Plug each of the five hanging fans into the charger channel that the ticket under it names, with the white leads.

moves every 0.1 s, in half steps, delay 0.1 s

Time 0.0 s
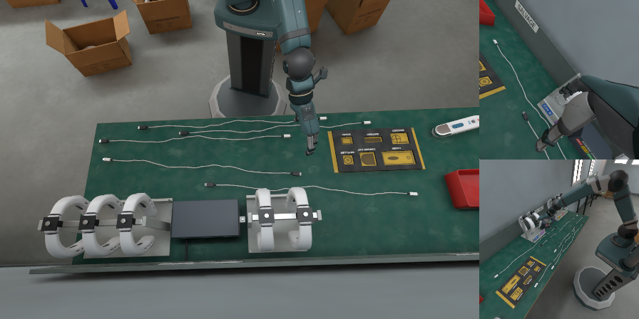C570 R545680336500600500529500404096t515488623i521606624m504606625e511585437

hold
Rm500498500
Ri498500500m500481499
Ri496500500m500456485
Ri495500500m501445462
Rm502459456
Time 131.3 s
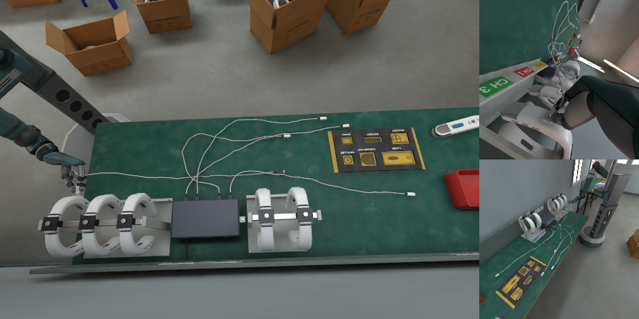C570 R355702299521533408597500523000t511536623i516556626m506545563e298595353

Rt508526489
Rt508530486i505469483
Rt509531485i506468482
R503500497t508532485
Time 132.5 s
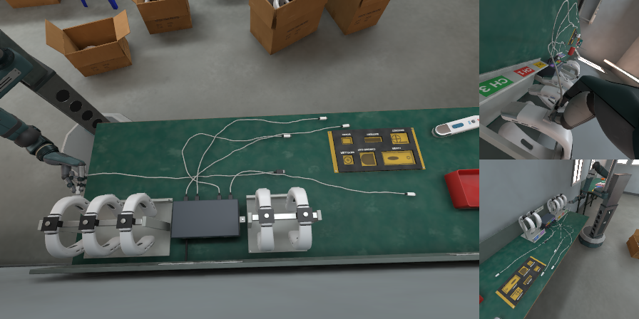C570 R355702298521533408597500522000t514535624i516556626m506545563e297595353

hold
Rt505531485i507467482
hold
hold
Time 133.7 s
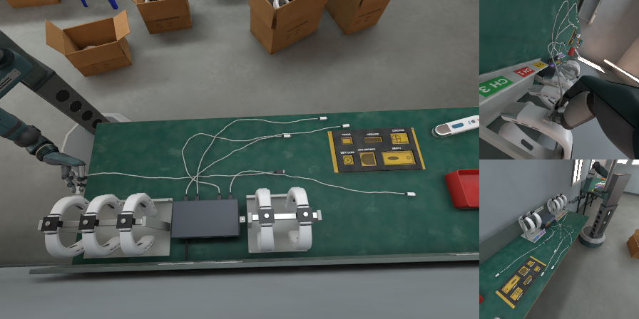C570 R355702298521533408597500523000t512536623i516556626m506545563e298596353

hold
hold
R505500494
R506502492
R506502492
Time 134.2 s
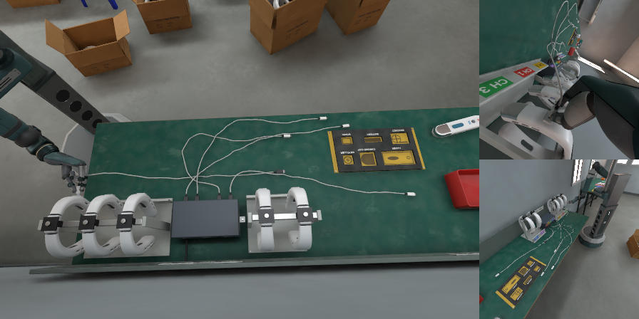C570 R355702298521533408597500523000t512536623i516556626m506545563e298596353

R507502489
R507502487t509535482
R508502485
R507502483
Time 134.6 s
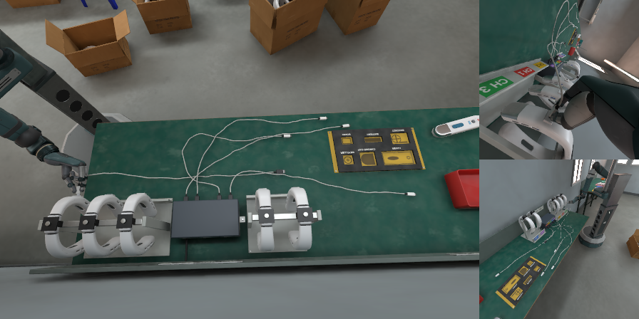C570 R355702298521533408597500522000t512536623i516556626m506545563e298596353

R507502483499502498500
R509504481
R508504479
Rt508536482i508462477
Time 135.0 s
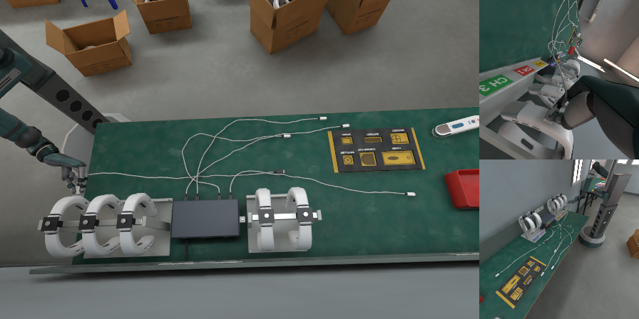C570 R355702296521533408598500522000t511537623i516556626m506545563e298597352

hold
hold
hold
hold
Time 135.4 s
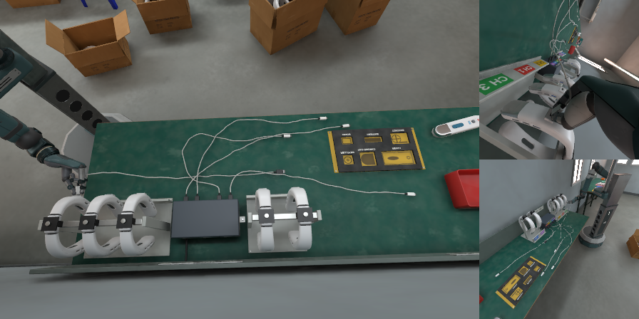C570 R355702296521533408598500522000t510537623i516556626m506545563e298597352

R505502494t509533485i507464480
R504502501t508529488i506468484
R503500503500498500500t507526490i505471486
R504500507t507524491i505473488
R503498510t507524491i504474488
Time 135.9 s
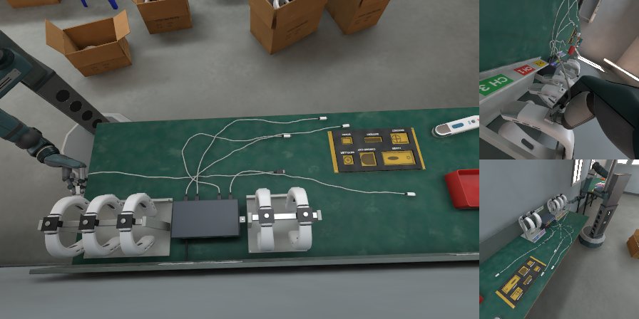C570 R355702297521533408598500522000t510536624i517556626m506545563e298596352

R502498512500498500500t507521493i503478491
R500498513t506513497i502486495m500500499
R500498513500498500500t506510498i500488496
R500498513
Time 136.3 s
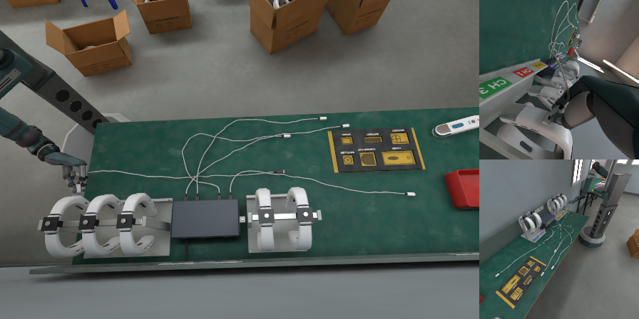C570 R356702299522533408597500523000t510535624i519555626m506545563e298596353

R500500513500498500500i501489496
R498500513t503512497
R500500513500498500500
hold
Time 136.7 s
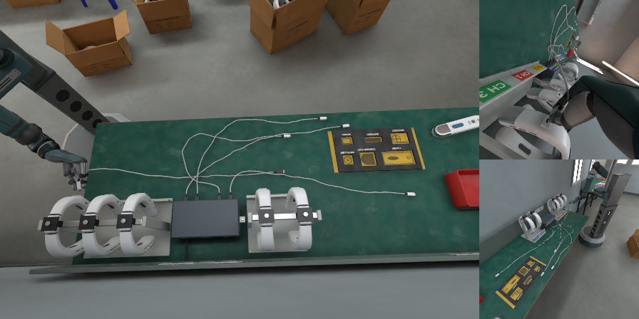C570 R356702302523533408597500525002t512533625i516556626m507545562e299595354

hold
R498500501t501512496m500500501
hold
hold
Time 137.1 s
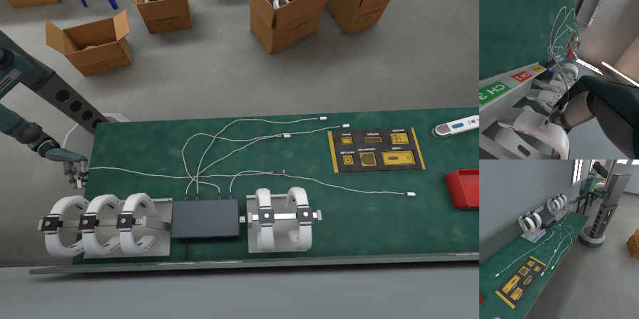C570 R356702302524533408597500525002t511534625i516556626m507545562e299595354

Rt502511497i502488496
hold
Rt502511497
hold
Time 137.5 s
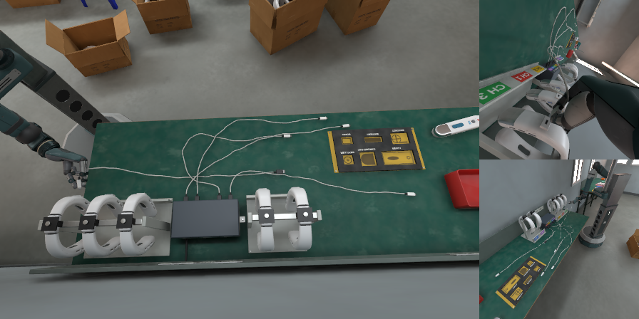C570 R356702302524533408597500525002t510534624i516556626m507545563e299595354

hold
hold
R499496517500498500500
R498494534500496500500
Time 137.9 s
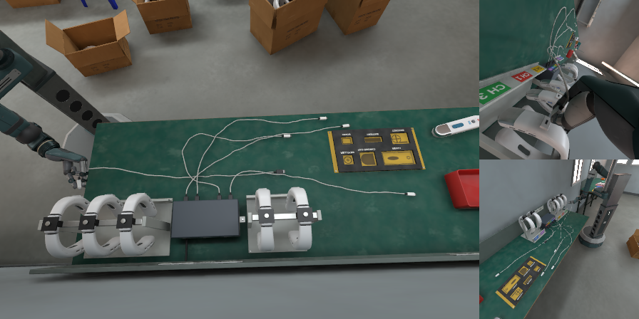C570 R356702303524533409597500525001t509534624i516556626m507545563e299595355

R498494540500494500500
R497494539500494500500
R497494539500494500500
R499492536500494500500
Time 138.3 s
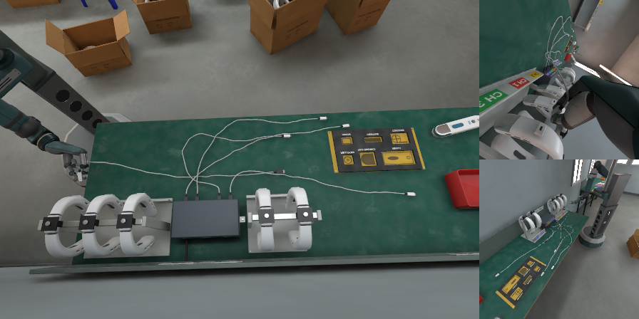C570 R355701311528533410596500529001t509534624i516556626m507545563e300593358

R499496525
hold
hold
hold
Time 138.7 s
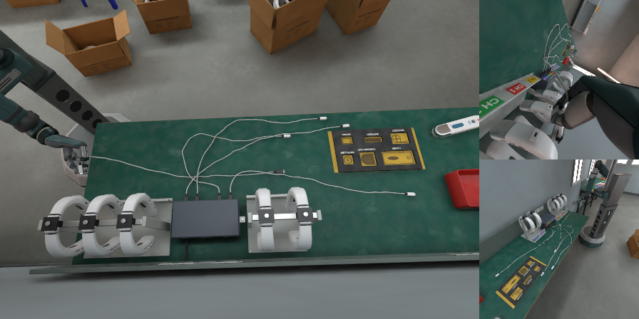C570 R355700315530533410595500532001t509534624i516556626m507545563e300592360

R519518507511500503500
R540538513525500507500
R551548516530500508500i502487496
R552550517528500508500t503513497i503485495
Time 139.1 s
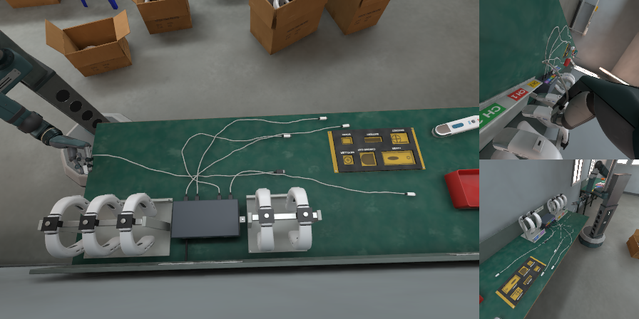C570 R360706316529543415595499531001t509534624i516556626m507545563e302594361

R552548517528502510500t503515496i503483494
R552548517528502510500t504518495i503483493
R554548519528504510500t505519493i502482492
R550546518526504511500t506521493i501481492
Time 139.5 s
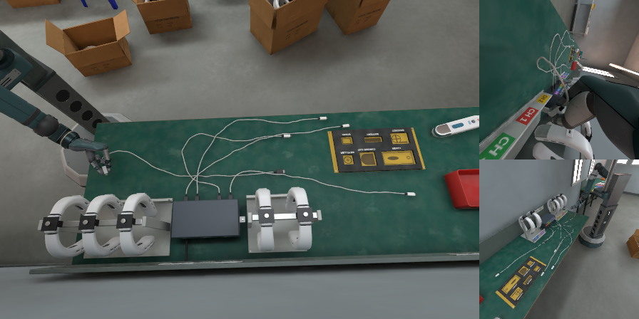C570 R371717320524561425595499530000t507535624i519553626m507545563e306600363

R531528513517502507500t508520493i499484492
Rt510517495i497485493
Rt512514497i497486494
Rt513508499i498490496m500500499
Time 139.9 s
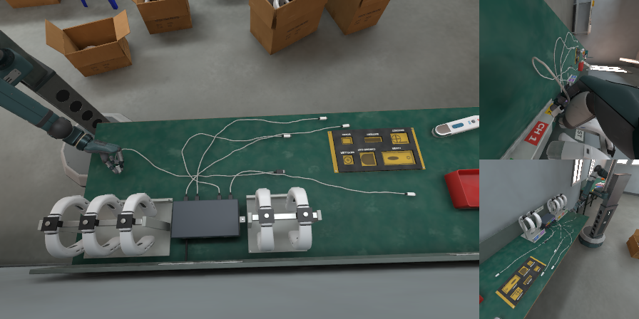C570 R376723322520570431596501528000t503539622i520552625m507545563e308602363

Rt513509499i502490497
Rt510510498i502490497
Rt505512497 B498500498
Rt502512497 B495500495
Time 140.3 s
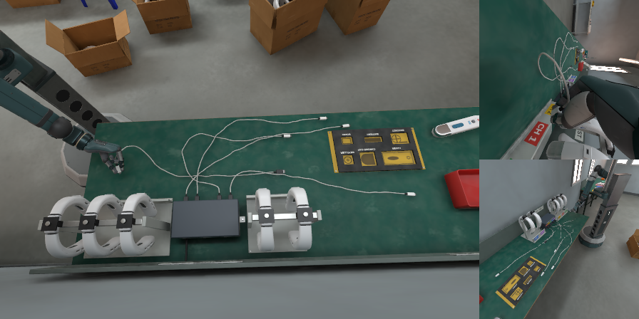C570 R376722322520569431596500528002t510534625i517555627m507545562e308602364

B490500490
B484500486
B479500481
R501500502 B474501477
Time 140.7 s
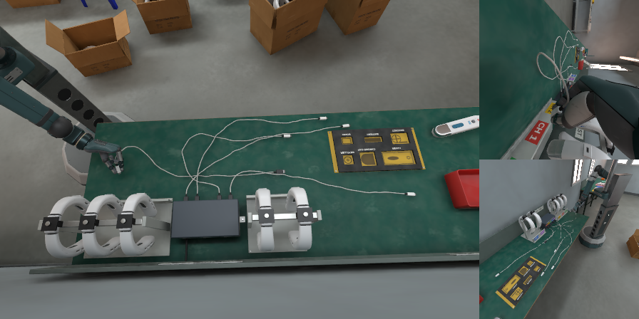C570 R376722322518570430597500525001t508534624i517555627m507545562e310602366

R500500500 B470501472
R499500498 B465501469
B462501466
B457502461
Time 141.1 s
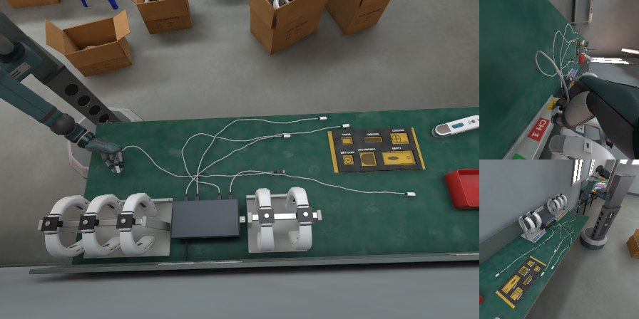C570 R376722322512569429599500517001t508534624i517555627m507545562e314602372

B453502457
R498500501 B449502455
R500500500500500500500 B445502452
B441503447
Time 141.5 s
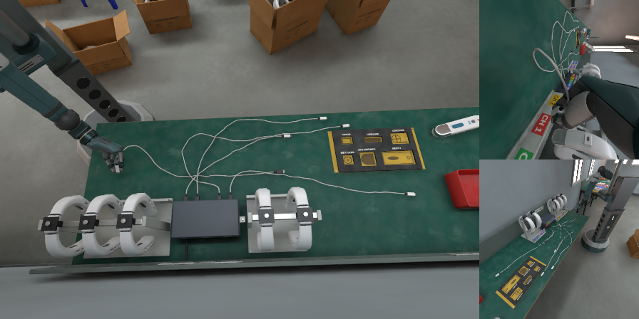C570 R375722322504569428600500506001t508534624i517555627m507545562e318602378

R500500500 B439503444
B436503443
B433504441
B431504437
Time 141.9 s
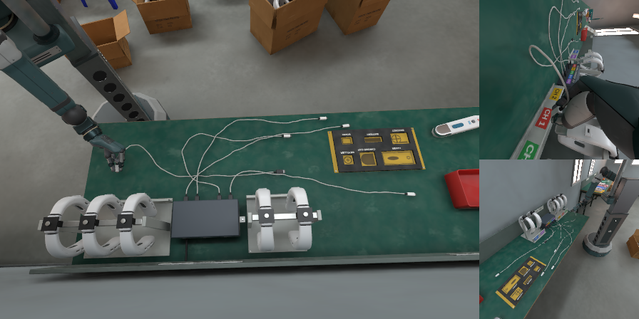C570 R375722323491569429599500487001t508534624i517555627m507545562e331602390

B429504436
R497500499 B427505435
B426505433
B425505433
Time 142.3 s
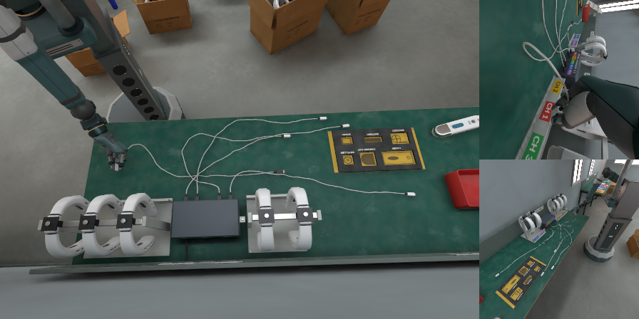C570 R374722324478569431596500470001t508534624i517555627m507545562e340602396

B424505434
B423505432
B424505432
B424506432
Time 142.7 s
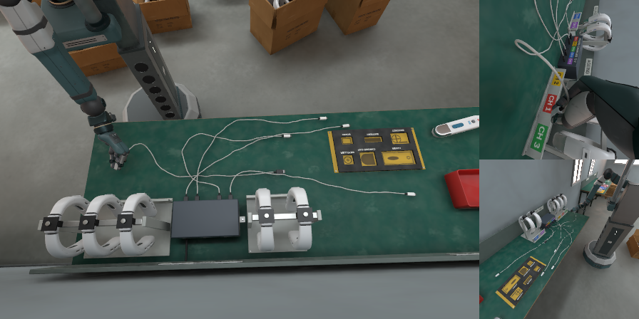C570 R374722325463569438586500449001t508534624i517555627m507545562e360602404

B424506432
B424505434
B426505436
B427505435
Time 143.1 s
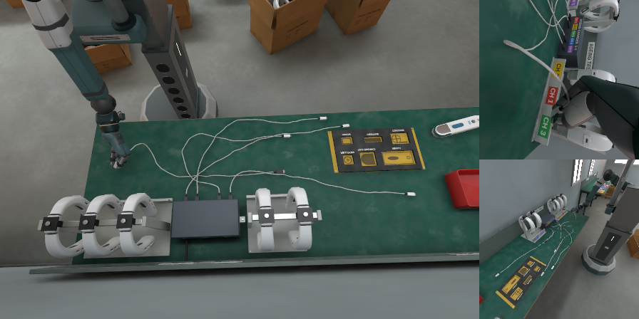C570 R375722326452569447574500433001t508534624i517555627m507545562e376602406

B429505437
R500500500 B431505440
B433505441
B436504445
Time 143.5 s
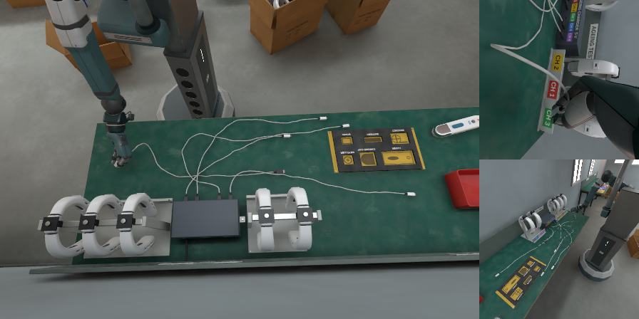C570 R374722327443569456562500421001t508534624i517555627m507545562e387602406

B439504449
B442503451
B446503454
B449503458
